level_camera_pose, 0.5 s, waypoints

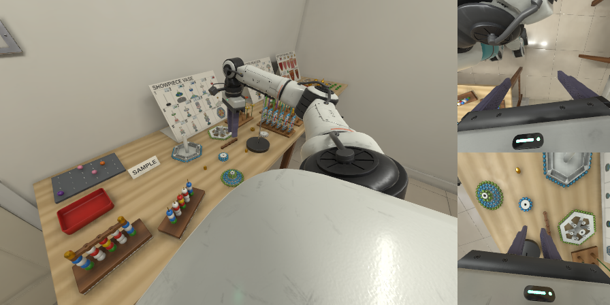R 17 378 607, 0 100 -1, -37 1 93, 36. L -251 198 -269, 0 100 0, -50 0 -87, 128. Base. Head -60 39. Camera 488, 0 63 77, 100 0 0
R504595402500600499463501593036 L437550183500600500450500413128 B500500500 E500500

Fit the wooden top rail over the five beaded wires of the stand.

R503606416499600500427500569036
